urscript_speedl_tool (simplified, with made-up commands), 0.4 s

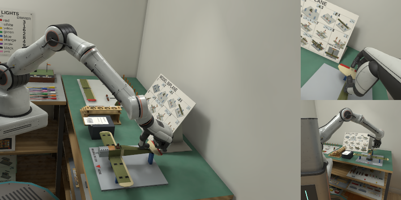R 124 709 1181, -6 97 24, 94 -2 34, 21, tips 24 37 154, 24 96 157, 9 62 96, -14 58 85, -31 57 78. Base. Camera 793, 6 38 92, 99 -16 0

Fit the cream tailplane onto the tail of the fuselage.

speedl(in_tool([0.000, 0.000, 0.000, 0.00, 0.00, 0.00]), a=5)
rq_move(208)
set_thumb([0.000, -0.011, 0.002])
set_index([0.000, 0.013, 0.000])
set_middle([0.000, 0.000, 0.006])
set_ring([0.000, 0.000, 0.004])
set_little([0.000, 0.000, 0.000])
set_base([0.000, 0.000, 0.000])
